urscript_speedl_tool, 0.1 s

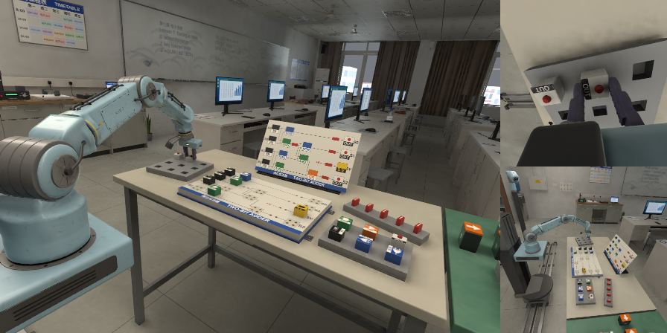R -269 364 1216, 8 98 18, 91 0 -41, 33. Base. Camera 415, 2 31 95, 100 -7 0

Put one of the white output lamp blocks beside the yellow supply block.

speedl(in_tool([0.000, 0.000, 0.000, 0.00, 0.00, 0.00]), a=5)
rq_move(255)
set_base([0.000, 0.000, 0.00])
